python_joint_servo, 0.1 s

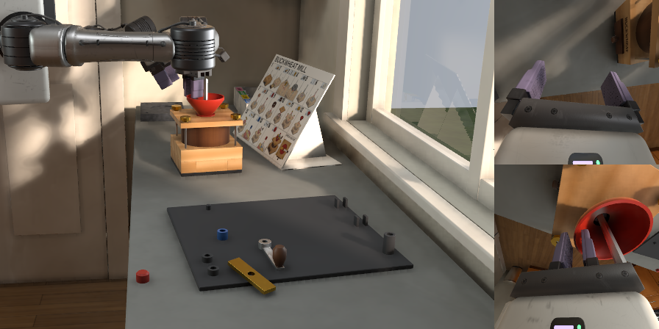R joints 90 26 -89 106 90 -91 54, 481 -57 205, 0 0 -100, 43 -90 0, 18. L joints 67 51 -66 131 60 -83 49, 466 166 200, 44 -22 -87, -44 -90 1, 94. Torso joints 352. Base. Camera -18 -1810 563, 34 89 -30, 94 -35 2
right.servo_j([1.575, 0.456, -1.555, 1.842, 1.576, -1.587, 0.943])
right.gripper.move(0.018)
left.servo_j([1.164, 0.885, -1.159, 2.283, 1.044, -1.454, 0.852])
left.gripper.move(0.094)
torso.move(0.352)
base.move(0.000, 0.000, 0.000)

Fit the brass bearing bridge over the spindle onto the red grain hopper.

right.servo_j([1.608, 0.455, -1.527, 1.839, 1.615, -1.619, 0.942])
